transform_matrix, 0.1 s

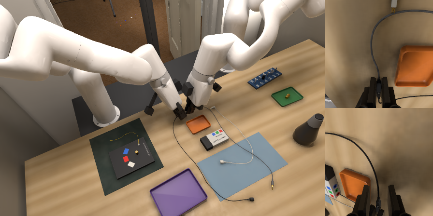R 274 -63 847, 38 23 -89, -91 -4 -40, 24. L 280 -17 853, 0 -31 -95, 100 1 0, 7. Camera 728 -265 1502, -60 18 -78, 42 90 -11
right matrix: 0.132 -0.914 0.384 0.274 -0.972 -0.044 0.231 -0.063 -0.195 -0.404 -0.894 0.847; gripper: 0.024
left matrix: -0.012 1.000 0.000 0.280 0.950 0.011 -0.312 -0.017 -0.312 -0.003 -0.950 0.853; gripper: 0.007

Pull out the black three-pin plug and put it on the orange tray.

right matrix: 0.133 -0.914 0.384 0.274 -0.972 -0.044 0.232 -0.063 -0.195 -0.404 -0.894 0.847; gripper: 0.000
left matrix: -0.011 1.000 0.001 0.280 0.950 0.011 -0.312 -0.017 -0.312 -0.002 -0.950 0.852; gripper: 0.000
